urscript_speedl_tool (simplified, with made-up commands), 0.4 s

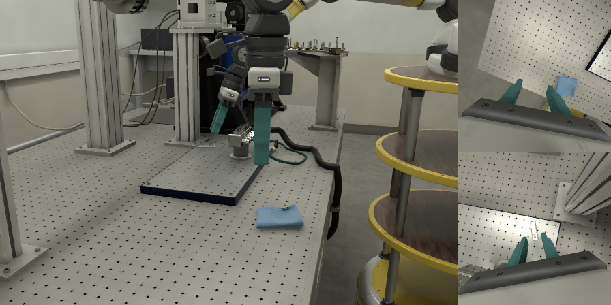R -44 328 1347, -35 93 -5, -13 1 99, 33. L 58 204 678, 0 100 0, 9 0 100, 59. Camera 395, 0 29 96, 100 -1 0

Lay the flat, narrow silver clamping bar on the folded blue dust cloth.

right: speedl(in_tool([0.026, -0.002, -0.001, -0.04, 0.00, 0.09]), a=5)
right: rq_move(179)
left: speedl(in_tool([-0.002, 0.001, 0.001, 0.00, 0.00, 0.00]), a=5)
left: rq_move(117)
